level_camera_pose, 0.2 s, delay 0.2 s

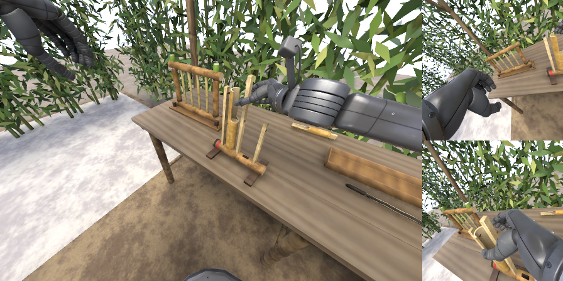R 101 197 416, -69 50 53, 57 -8 82, 64, tips 15 7 124, 21 86 126, 4 86 125, -12 86 121, -27 89 109. L -274 79 315, 6 97 25, -23 26 -94, 35, tips 15 -22 125, 21 -71 125, 4 -72 125, -13 -72 121, -28 -74 110. Base. Camera 490, -1 68 74, 100 1 0
R525549354431550553557492582064t500500500i500500500m500500500r500500500l500500500 L431520329506597525477526406035t500500500i500500500m500500500r500500500l500500500 B500500500

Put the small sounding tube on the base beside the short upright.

R534542347431550553557492582064l501500500 L432520329506597525477526406035r500500501
